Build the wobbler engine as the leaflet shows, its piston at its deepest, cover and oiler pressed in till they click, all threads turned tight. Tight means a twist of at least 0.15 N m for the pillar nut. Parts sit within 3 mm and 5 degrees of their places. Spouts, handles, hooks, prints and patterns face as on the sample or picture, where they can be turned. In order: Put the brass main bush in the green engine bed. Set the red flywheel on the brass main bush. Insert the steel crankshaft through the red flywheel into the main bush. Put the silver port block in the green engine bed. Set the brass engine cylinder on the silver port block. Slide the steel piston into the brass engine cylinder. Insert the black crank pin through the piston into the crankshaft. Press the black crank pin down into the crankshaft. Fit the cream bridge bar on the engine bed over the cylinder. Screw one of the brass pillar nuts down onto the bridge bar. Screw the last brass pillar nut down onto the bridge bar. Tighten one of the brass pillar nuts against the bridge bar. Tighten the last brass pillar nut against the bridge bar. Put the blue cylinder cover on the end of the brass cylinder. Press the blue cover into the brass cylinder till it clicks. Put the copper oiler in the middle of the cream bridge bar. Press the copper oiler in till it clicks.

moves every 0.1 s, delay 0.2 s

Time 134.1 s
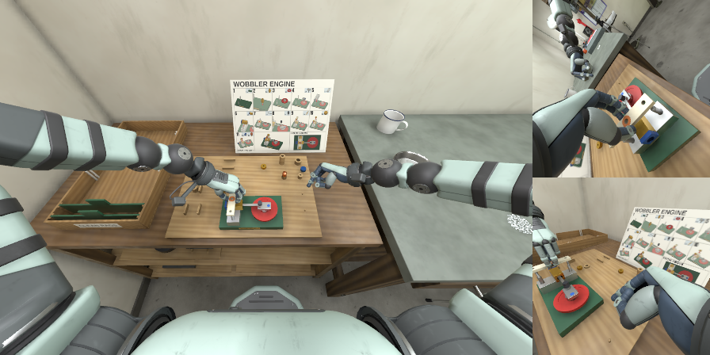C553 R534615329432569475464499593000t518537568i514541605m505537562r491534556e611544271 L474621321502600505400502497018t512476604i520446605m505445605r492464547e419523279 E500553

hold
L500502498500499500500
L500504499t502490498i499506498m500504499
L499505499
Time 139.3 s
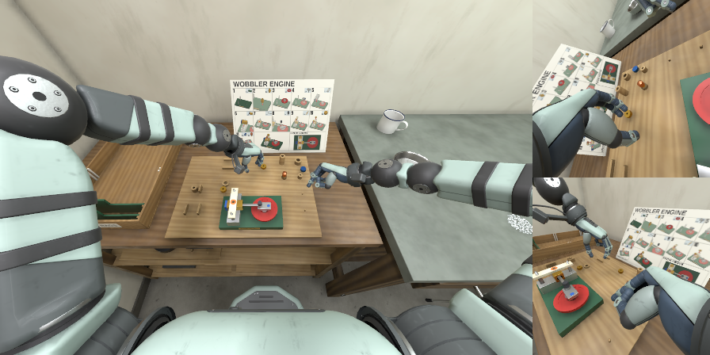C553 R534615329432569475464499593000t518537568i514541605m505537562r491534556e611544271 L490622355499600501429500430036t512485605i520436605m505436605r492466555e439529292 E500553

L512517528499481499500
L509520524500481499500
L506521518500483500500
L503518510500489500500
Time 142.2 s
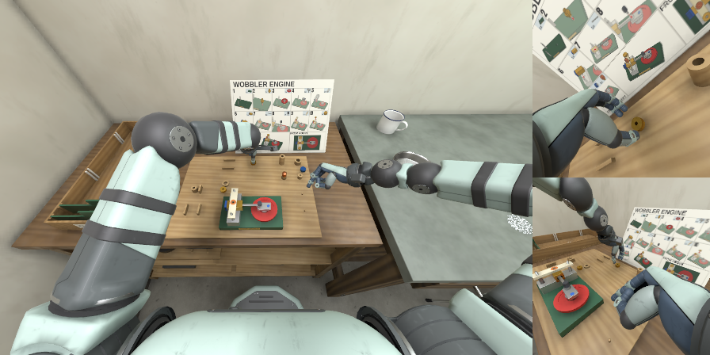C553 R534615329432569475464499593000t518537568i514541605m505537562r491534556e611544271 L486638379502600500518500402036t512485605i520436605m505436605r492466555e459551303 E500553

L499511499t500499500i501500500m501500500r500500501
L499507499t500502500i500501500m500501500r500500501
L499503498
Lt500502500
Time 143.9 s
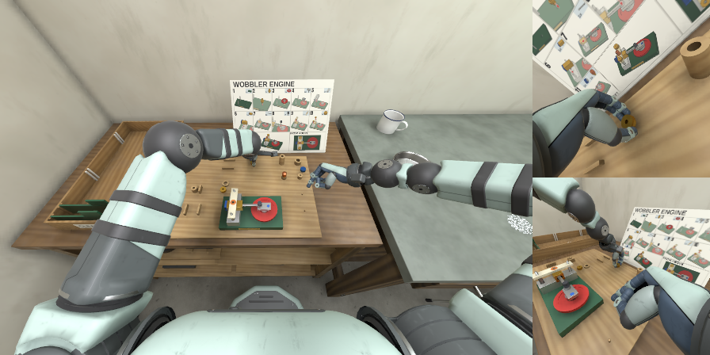C553 R534615329432569475464499593000t518537568i514541605m505537562r491534556e611544271 L487645380502600500518500402019t513479604i520447605m505446605r492466556e460555305 E500553

Li500504499r500500498
Lt500493499r500500498
Lr500500498
Lt500492498r500500498
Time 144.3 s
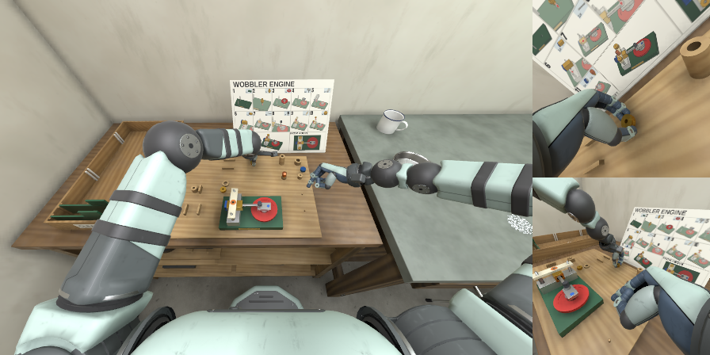C553 R534615329432569475464499593000t518537568i514541605m505537562r491534556e611544271 L487645380502600500518500402018t513477604i520446605m506446605r492466553e460555305 E500553

Lr500500498
Lt501492498r500500498
Lt501492498m499505498r500499498
hold
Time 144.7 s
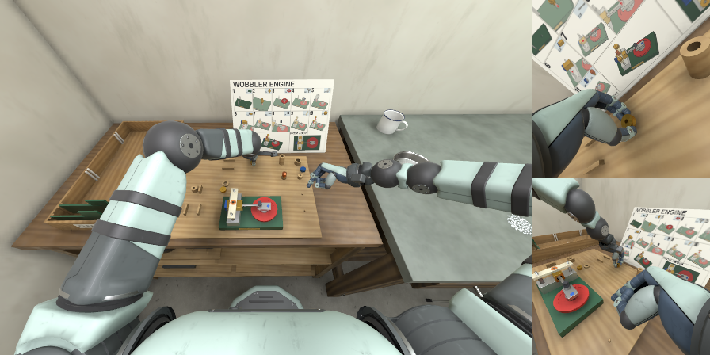C553 R534615329432569475464499593000t518537568i514541605m505537562r491534556e611544271 L487645380502600500518500402018t512477604i520447605m506447605r492466550e460555305 E500553

Lt501491498i499504499r500499499
L499498499r500499499
L499493498
L499487496500499500500r500499499
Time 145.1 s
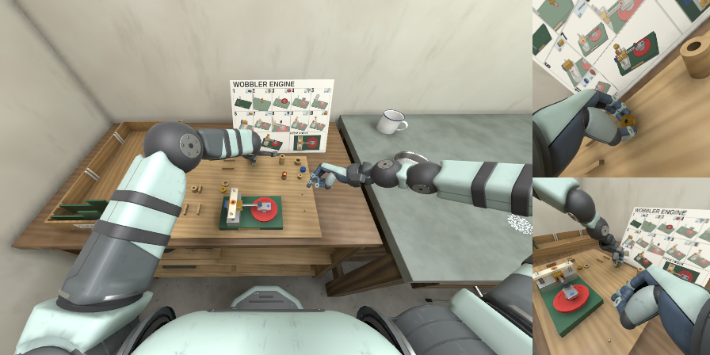C553 R534615329432569475464499593000t518537568i514541605m505537562r491534556e611544271 L487645380502600500518500402017t513477604i520447605m505447605r492465548e460555305 E500553

L497478488500496500500
L494470478500493500500t501490498i499505499
R499499498 L491467469501492500500
L490468462500491500500
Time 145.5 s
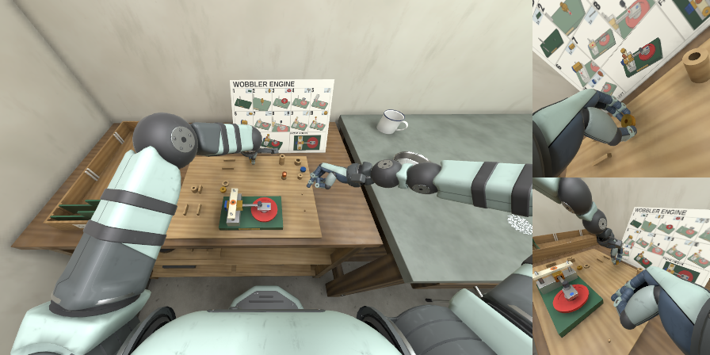C553 R534615329432569475464499593000t518537568i514541605m505537562r491534556e611544270 L486638376502600500522500402017t513477604i520447605m505447605r492464547e460551303 E500553

L488471459500491500500
L488474458500491500500
L488477457499491500500
L488479456499490500500
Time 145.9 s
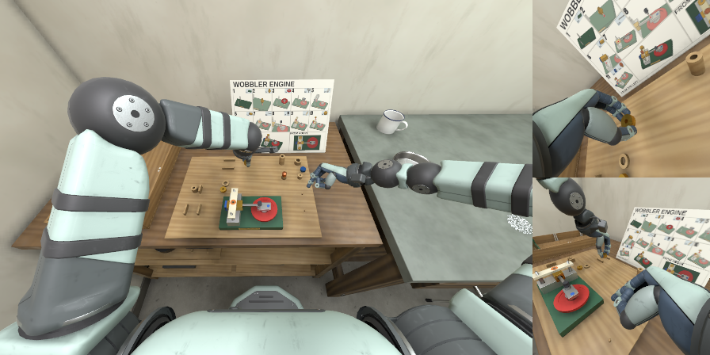C553 R534615329432569475464499593000t518537568i514541605m505537562r491534556e611544271 L482625361502600501534500406017t513477604i520447606m505447605r492464547e455535296 E500553

L487481454500490500500
L487485454500490500500
L489494459499490500500
L491503467499490500500
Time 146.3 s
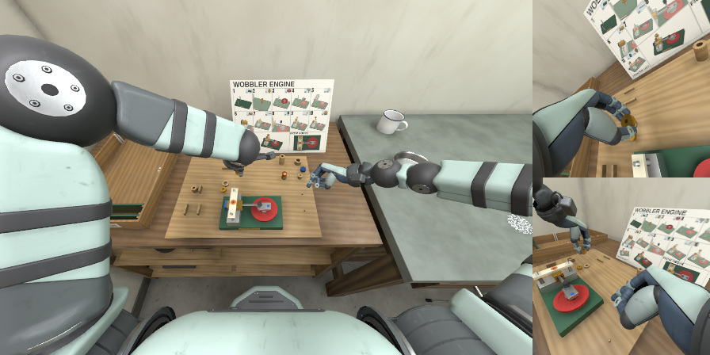C553 R534615329432569475464499593000t518537568i514541605m505537562r491534556e611544271 L477617342503600501547500412017t513477604i520447606m505447605r492464547e452523287 E500553

L494509480499493500500
L497510492
hold
L499502498
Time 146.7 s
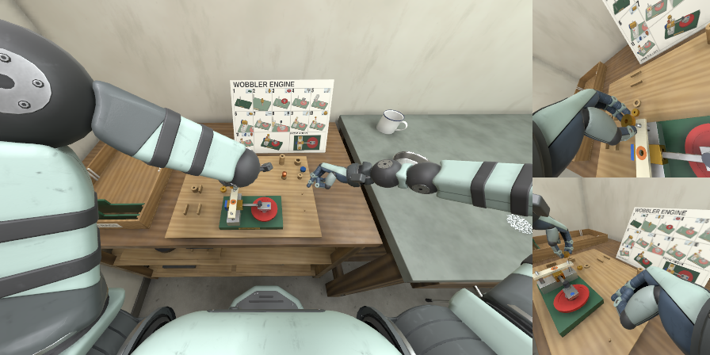C553 R534615329432569475464499593000t518537568i514541605m505537562r491534556e611544271 L474618331503600501557499418017t513477604i520447606m505447605r492464547e452520284 E500553

hold
hold
L499503500501500500500
L499507500501500499500
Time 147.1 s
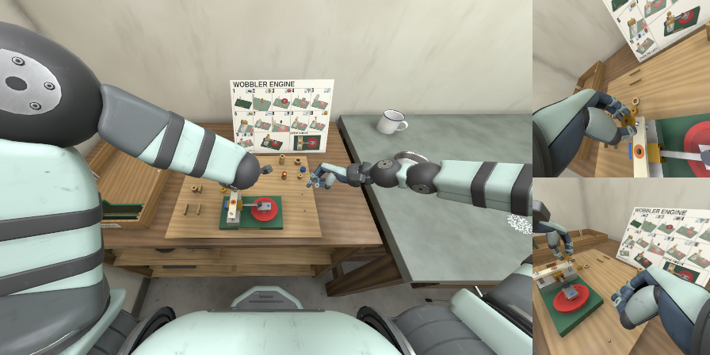C553 R534615329432569475464499593000t518537568i514541605m505537562r491534556e611544271 L474620330503600500557499418017t513477604i520447606m505447605r492464547e452520284 E500553

L499508500
L499507499
hold
hold
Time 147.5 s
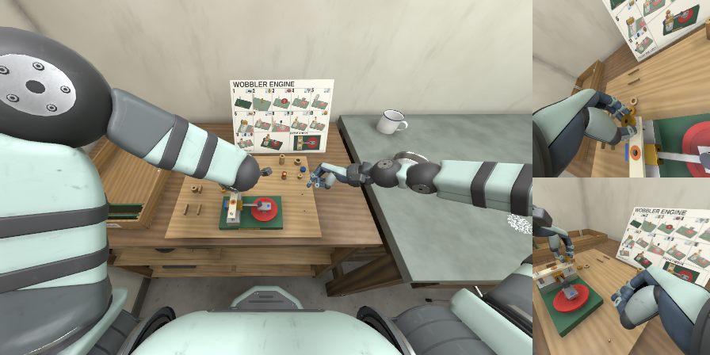C553 R534615329432569475464499593000t518537568i514541605m505537562r491534556e611544271 L474622331503600501557499418017t513477604i520447606m505447605r492464547e453522286 E500553

hold
L499500499
L499500499500503500500t501489497i499507497m501505498
L499500499500523500500t501487496i499508497m501506498e476499500
L499500499500543500500
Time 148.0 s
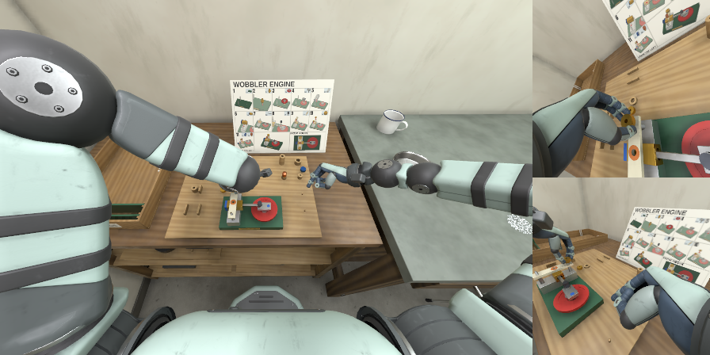C553 R534615329432569475464499593000t518537568i514541605m505537562r491534556e611544271 L474623331503600501557499418017t513476604i520447606m505447605r492464547e453522286 E500553

L499500498501551500500m500507498e446497492
L499500498501550501500e455495486
L499500498500549501500e464496485
L500500498500549500500e472499488
